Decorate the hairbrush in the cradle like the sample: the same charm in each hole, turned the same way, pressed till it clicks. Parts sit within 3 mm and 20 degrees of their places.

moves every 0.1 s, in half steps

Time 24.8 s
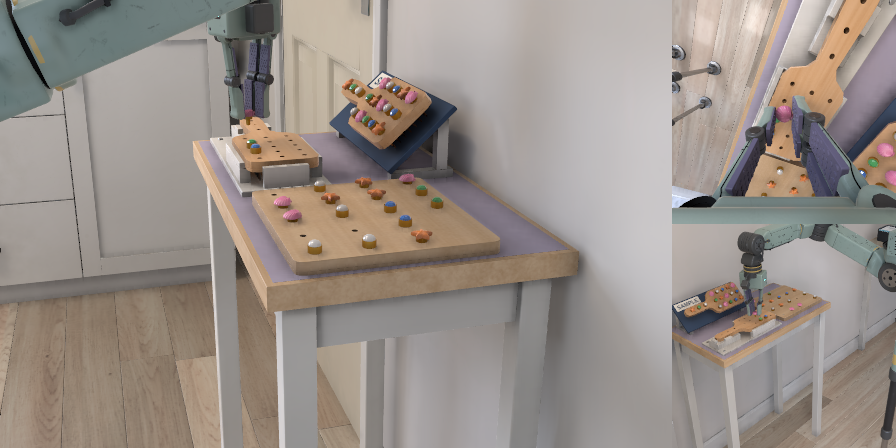C520 R470562534500600500577500563018e494505447

R500500504500504500500
hold
R500500500
R500504498
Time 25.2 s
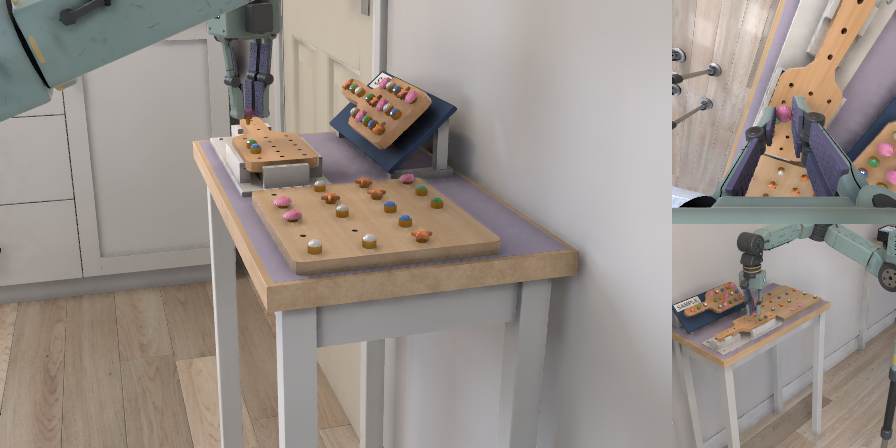C520 R470562535500600500578500563018e493505448

R500520498
R500536500
R500534500
R500524500
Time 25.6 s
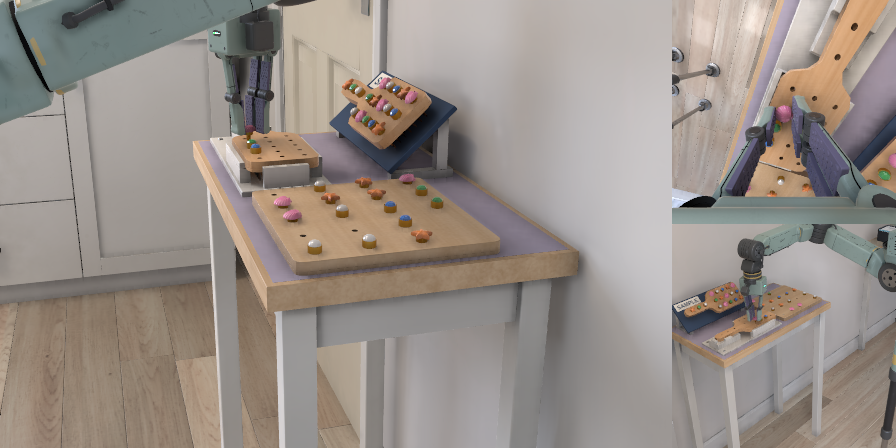C520 R470567535500600500578500563018e494508448

R500518500
R500518500
R500522500
R500522500
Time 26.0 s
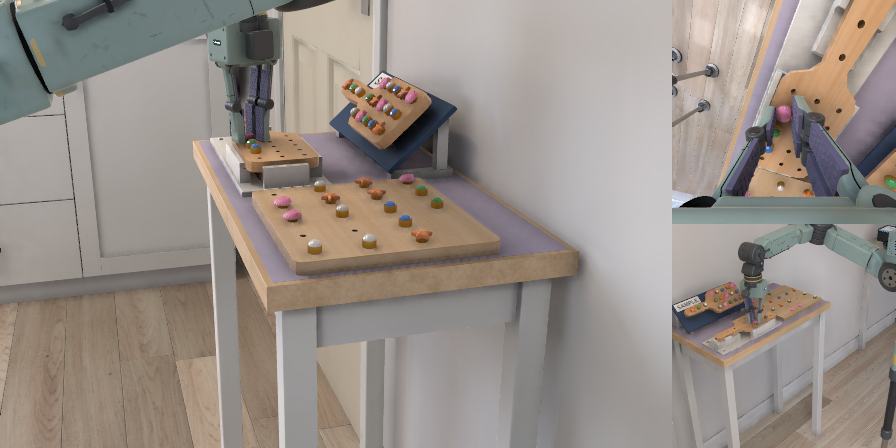C520 R470570534500600500578500563018e495509448

R500524500
R500522500
R500514500
R500506500
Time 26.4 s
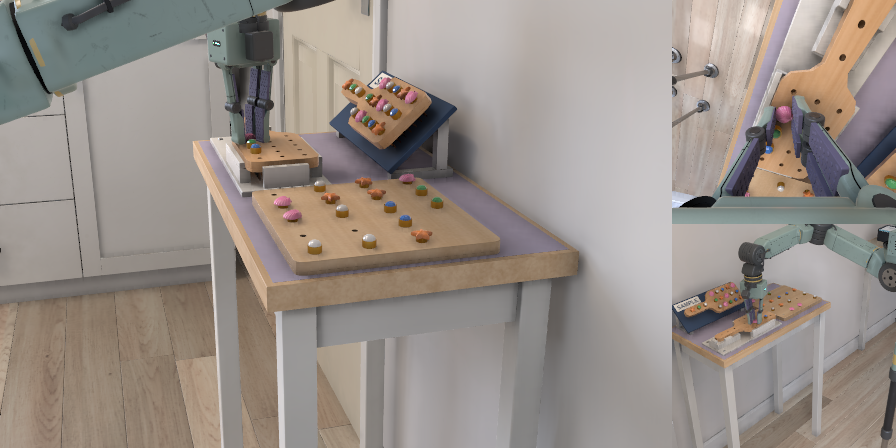C520 R470571534500600500578500563018e495509448

R500504500
hold
hold
R500504500500498500510
R500504500500498500506
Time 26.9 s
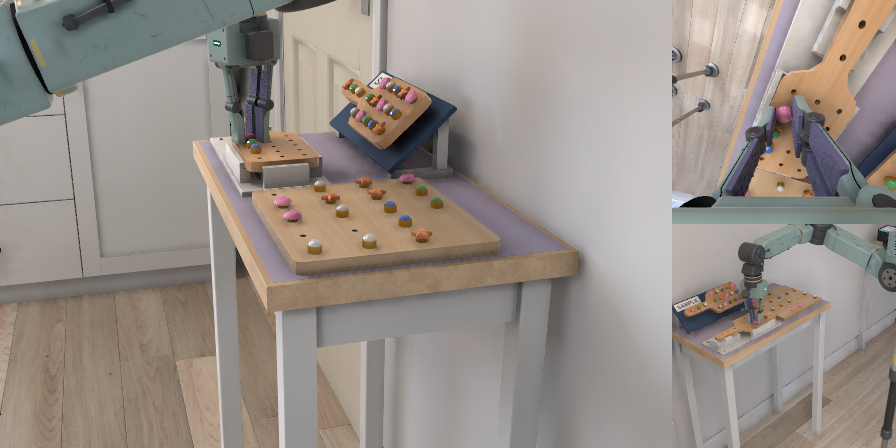C520 R470571534500600500577500563018e495509448

R500504500500500500500
hold
R500486500
R500464500
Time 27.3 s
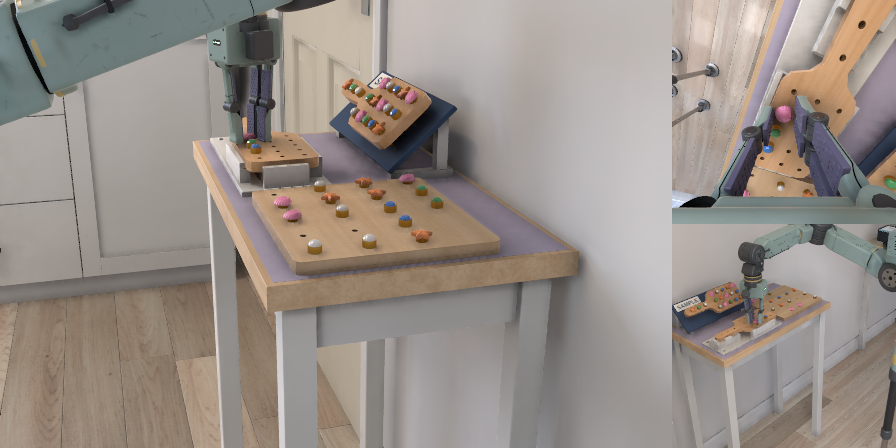C520 R470569534500600500577500563024e495509447

R505458482
R514476451
R524494420
R530498402500502500500
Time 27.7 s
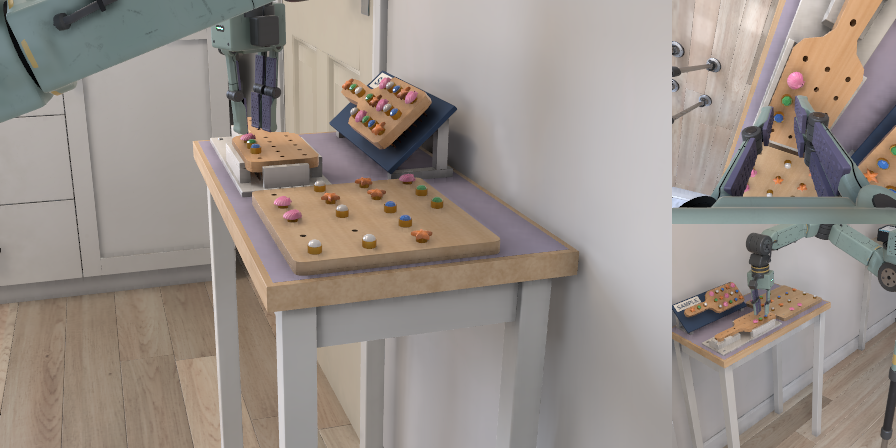C520 R474565523500600500577499563024e497506438

R533500390
R533500390
R533500390
R531500390498502502500
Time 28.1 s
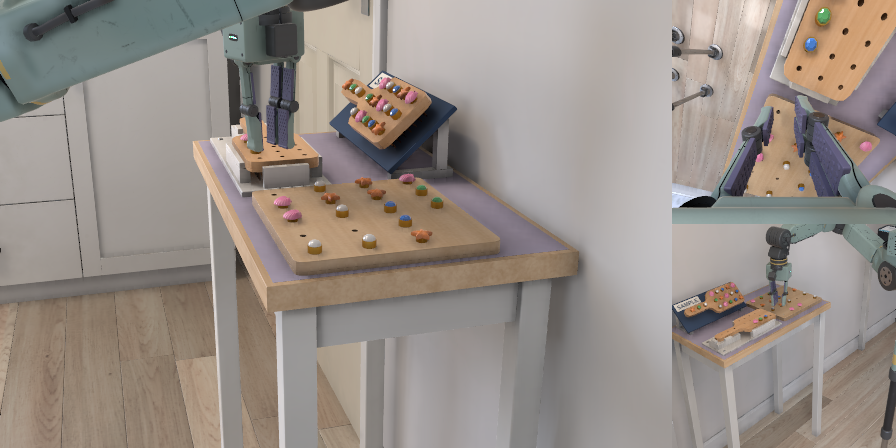C520 R480564500501600501578499563024e499505414

R531500390
R533502390
R535504390
R533506390
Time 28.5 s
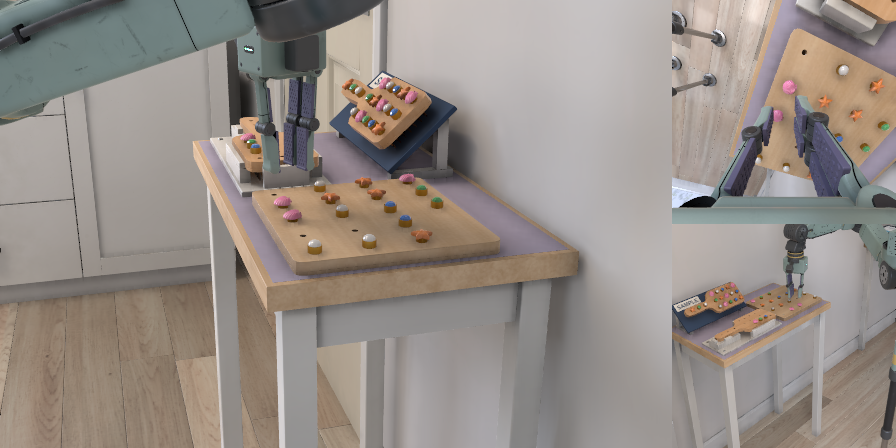C520 R487565477500600501579499562024e496508390

R532510392498502500500
R532516392e458534394
R530522400
R525526416
